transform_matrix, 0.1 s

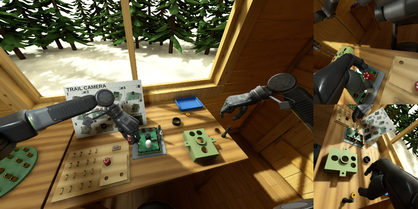R 376 -451 174, 0 1 -100, 49 87 1, 23, tips 15 20 125, 15 73 126, 6 44 74, -10 40 66, -21 39 59. L 395 36 112, -1 1 -100, 63 78 0, 19, tips 15 -28 124, 24 -62 125, 6 -62 125, -10 -42 56, -22 -42 51. Base. Camera 95 -21 567, 74 -17 -65, -22 -98 1
right matrix: -0.870 0.493 0.004 0.376 0.493 0.870 0.005 -0.451 -0.001 0.007 -1.000 0.174; gripper: 0.023; thumb: 0.015 0.020 0.125; index: 0.015 0.073 0.126; middle: 0.006 0.044 0.074; ring: -0.010 0.040 0.066; little: -0.021 0.039 0.059
left matrix: -0.780 0.626 -0.012 0.395 0.626 0.780 0.008 0.036 0.014 -0.002 -1.000 0.112; gripper: 0.019; thumb: 0.015 -0.028 0.124; index: 0.024 -0.062 0.125; middle: 0.006 -0.062 0.125; ring: -0.010 -0.042 0.056; little: -0.022 -0.042 0.051
base: 0.000 0.000 0.000

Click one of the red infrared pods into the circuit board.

right matrix: -0.870 0.493 0.004 0.376 0.493 0.870 0.006 -0.451 0.000 0.007 -1.000 0.173; index: 0.015 0.072 0.125
left matrix: -0.781 0.625 -0.006 0.434 0.625 0.781 0.006 -0.010 0.008 0.001 -1.000 0.119; gripper: 0.004; thumb: 0.018 -0.057 0.113; index: 0.022 -0.047 0.120; middle: 0.005 -0.049 0.119; little: -0.021 -0.042 0.050
